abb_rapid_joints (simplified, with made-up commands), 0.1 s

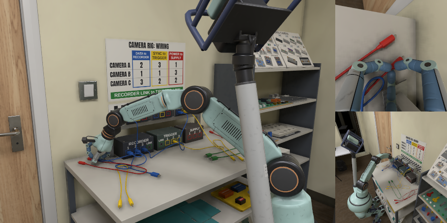R joints -31 36 65 -11 34 66, 652 371 856, 49 27 -83, 78 -56 28, 8, tips 0 -8 133, 14 8 132, -11 7 132. Torso joints 91. Base. Camera -403 773 1296, 77 -61 -20, -62 -79 0
MoveAbsJ [-30.5,36.2,64.7,-10.9,34.2,66.2], v10, fine, tool0;
g_MoveTo 8.4;
Set_thumb [0.0,-7.8,133.1];
Set_index [13.8,8.2,132.2];
Set_middle [-10.8,6.9,132.3];
Set_torso [90.9];
Set_base [0.0,0.0,0.0];

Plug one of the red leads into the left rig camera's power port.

MoveAbsJ [-30.5,36.4,64.6,-10.8,34.2,66.2], v10, fine, tool0;
g_MoveTo 0.0;
Set_thumb [0.0,-4.8,130.1];
Set_index [8.8,5.2,129.2];
Set_middle [-4.8,2.9,129.3];
